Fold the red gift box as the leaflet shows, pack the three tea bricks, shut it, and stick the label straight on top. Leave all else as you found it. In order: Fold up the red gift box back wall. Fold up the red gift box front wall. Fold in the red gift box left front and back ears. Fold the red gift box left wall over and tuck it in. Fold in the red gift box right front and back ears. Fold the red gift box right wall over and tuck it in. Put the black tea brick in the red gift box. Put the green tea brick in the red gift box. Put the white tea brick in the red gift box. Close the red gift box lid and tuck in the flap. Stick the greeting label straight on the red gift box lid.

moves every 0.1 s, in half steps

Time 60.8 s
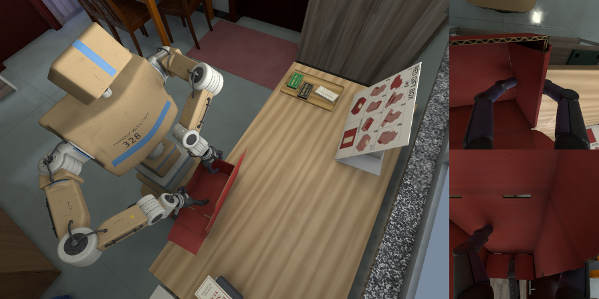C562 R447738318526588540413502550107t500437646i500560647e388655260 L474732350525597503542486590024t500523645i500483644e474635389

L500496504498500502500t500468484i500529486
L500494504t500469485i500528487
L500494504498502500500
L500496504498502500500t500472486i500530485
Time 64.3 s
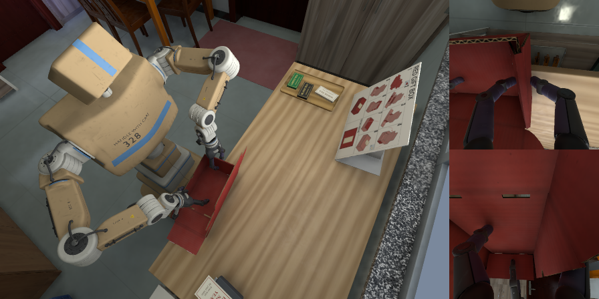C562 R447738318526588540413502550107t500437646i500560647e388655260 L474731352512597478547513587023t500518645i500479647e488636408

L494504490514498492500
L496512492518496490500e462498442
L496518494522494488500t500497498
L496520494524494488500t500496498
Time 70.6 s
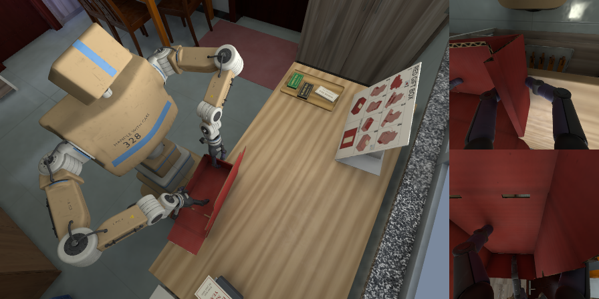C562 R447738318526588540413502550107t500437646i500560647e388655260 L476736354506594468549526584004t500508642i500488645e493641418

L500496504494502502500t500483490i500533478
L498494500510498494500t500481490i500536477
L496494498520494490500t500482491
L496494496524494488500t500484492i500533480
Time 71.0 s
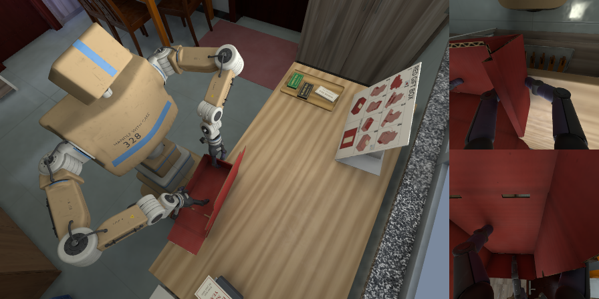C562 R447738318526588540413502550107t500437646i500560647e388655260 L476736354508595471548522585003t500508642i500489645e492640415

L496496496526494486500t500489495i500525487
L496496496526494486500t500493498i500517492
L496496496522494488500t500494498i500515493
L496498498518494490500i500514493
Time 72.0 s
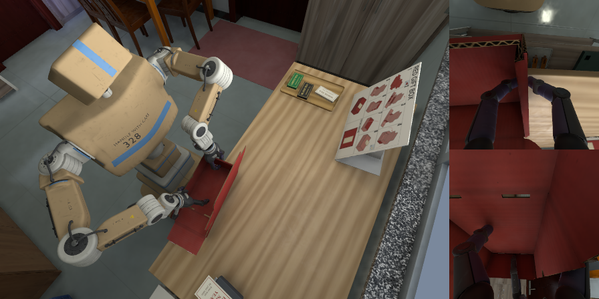C562 R447738318526588540413502550107t500437646i500560647e388655260 L475735353520598493544497590004t500510644i500489645e482637398

hold
L500500502
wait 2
Lt500491496i500513495
Lt500497499i500504499
Lt500501500i500499500
Lt500503500i500497500
Lt500505500i500495500
Lt500509501i500492501
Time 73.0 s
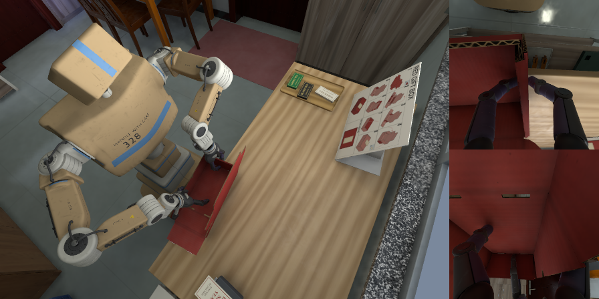C562 R447738318526588540413502550107t500437646i500560647e388655260 L475735353520598493544497590014t500514645i500484646e482637398

Lt500508501i500492500
Li500493500
hold
L500498502i500498501
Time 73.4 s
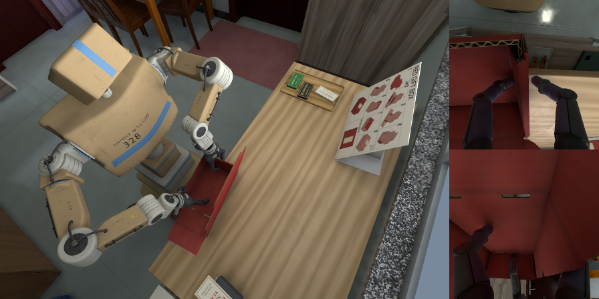C562 R447738318526588540413502550107t500437646i500560647e388655260 L475736353520598493544497590029t500521646i500476646e482637398

hold
Li500501501
Li500503500
hold
L498498500502500498500i500504499
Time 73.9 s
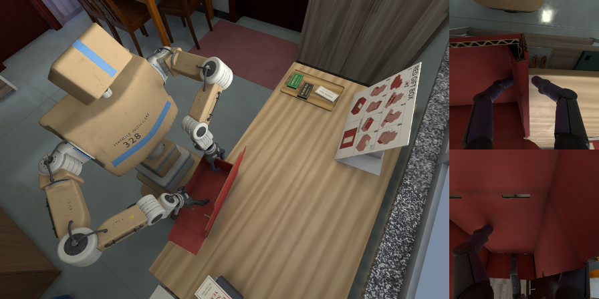C562 R447738318526588540413502550107t500437646i500560647e388655260 L475735353520598493544497590030t500521646i500475647e482637398

L496498496504498498500i500504499e484494482
L494498492506498498500i500505499e482498478
L492498492504498498500e482502478
L492500492504498498500i500504500
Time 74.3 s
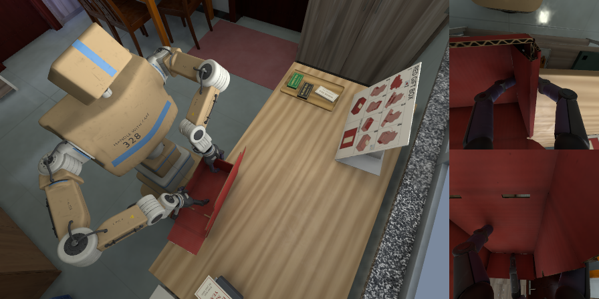C562 R447738318526588540413502550107t500437646i500560647e388655260 L474736352521598497543494590026t500521646i500478646e479637394

L494500494504496498500t500496501i500501500
Li500499500
L498498502t500495498i500508497
L500498506t500484493i500524490
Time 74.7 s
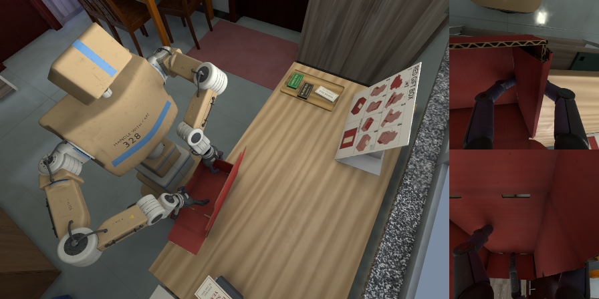C562 R447738318526588540413502550107t500437646i500560647e388655260 L474736351522598499541491591025t500520647i500479646e477637392

L502498506t500475487i500537480
L502496506t500474486i500533481
L500494504t500474486i500523488
L500494504
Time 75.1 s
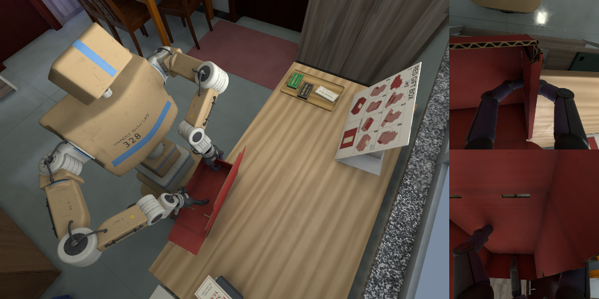C562 R447738318526588540413502550107t500437646i500560647e388655260 L475736352522598499542492591003t500514643i500494641e478637393

L500494506i500523488
Li500525486
L500496504498502500500
L502496506492502504500
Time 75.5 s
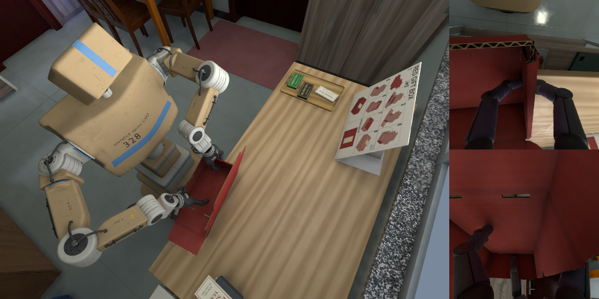C562 R447738318526588540413502550107t500437646i500560647e388655260 L475736353522598498542492590003t500512643i500493642e479637394

L502496508482504508500
L502496508476506512500
L502496510474506514500
L502498510474506514500
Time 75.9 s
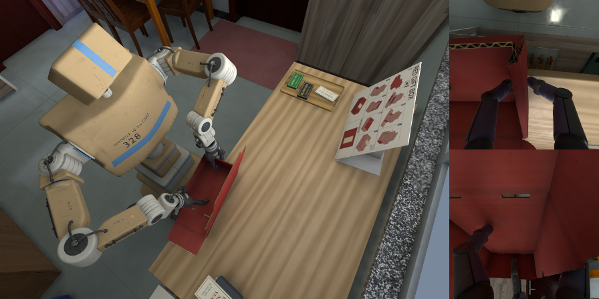C562 R447738318526588540413502550107t500437646i500560647e388655260 L475736353515597483545509589003t500511643i500492643e487638405

L502498510472506514500t500479488i500528484
L502498508474506512500
L502498508478504510500i500529482
L502498506486504506500
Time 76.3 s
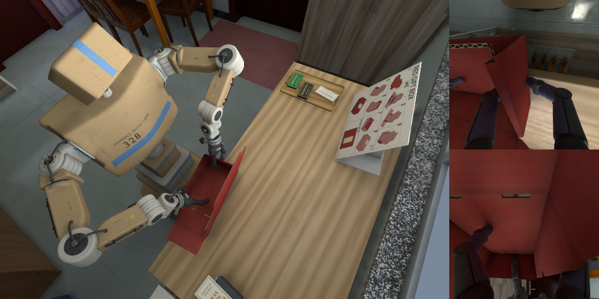C562 R447738318526588540413502550107t500437646i500560647e388655260 L475736354506594466547528584004t500510643i500490644e494642419

Li500531481
hold
hold
R496508500506498506500t500502501i500501500
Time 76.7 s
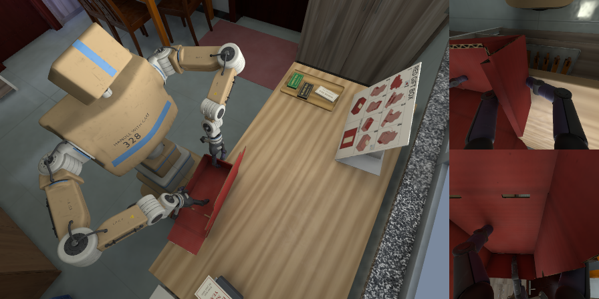C562 R447738318526588541413502550107t500437646i500560647e388655260 L475736354504593463548531582004t500510643i500490645e494643421

R496506502510496502500t500498501i500505500
R498504502514494500500t500495501i500509500
R500502504516492500500t500495501i500509500
R502500504514492500500t500493500i500507499
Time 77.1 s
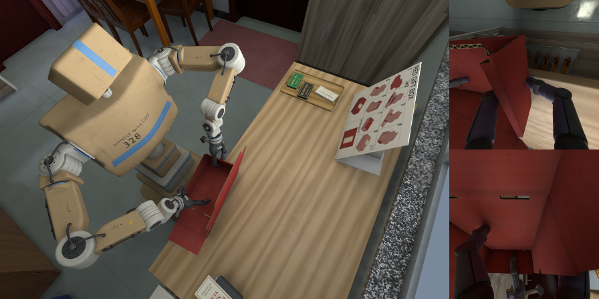C562 R447738318526583549411501546123t500431646i500570647e385657258 L476736354504593463547530583003t500510643i500490645e495643422

R502498506512492498500t500495500i500504500
R508498518t500497500
R516498534506498500500i500501500
R522498550t500501500
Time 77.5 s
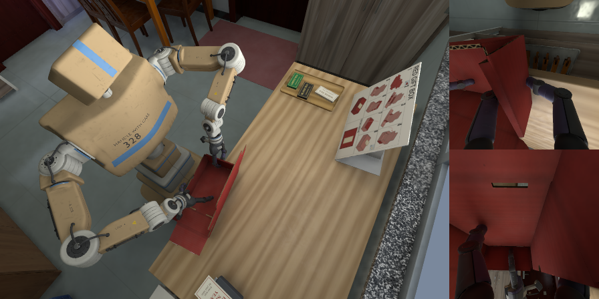C562 R450737323525581553410499544126t500426646i500573646e386659259 L476736354504593463547530583003t500510643i500490645e495643422

R526498558t500502501i500499501
R526498560t500507502i500492503
R528498562t500508502i500490503
R528500562
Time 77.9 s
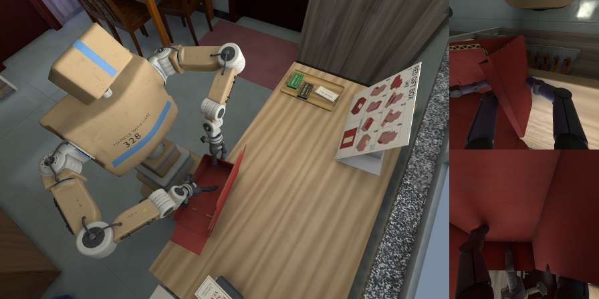C562 R455737335525581553410499544120t500431647i500567649e395661265 L476736354505593463547530583003t500510643i500490645e495643422

R526500562
R526500562i500497501
R528500562t500504501i500496501e544500546
R522500554t500496499i500507497 Lt500481490i500531480
